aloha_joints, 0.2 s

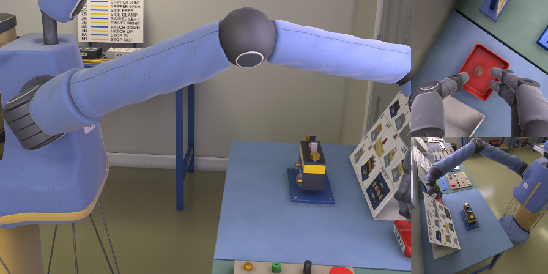R joints 118 18 -138 60 -74 29 -79, 1013 -349 78, 8 -21 -97, -91 -41 2, 43, tips 0 -34 176, 15 32 178, -15 32 178. Torso joints 506. Base. Camera 500 -1492 680, -1 94 -34, 100 1 1
[2.056, 0.308, -2.415, 1.043, -1.288, 0.509, -1.377, 0.28, 0.000, -0.034, 0.176, 0.015, 0.032, 0.178, -0.015, 0.032, 0.178, 0.506, 0.000, 0.000, 0.000]

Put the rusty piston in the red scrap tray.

[2.098, 0.315, -2.401, 1.085, -1.317, 0.512, -1.367, 0.29, 0.000, -0.034, 0.176, 0.015, 0.033, 0.178, -0.015, 0.033, 0.178, 0.506, 0.000, 0.000, 0.000]
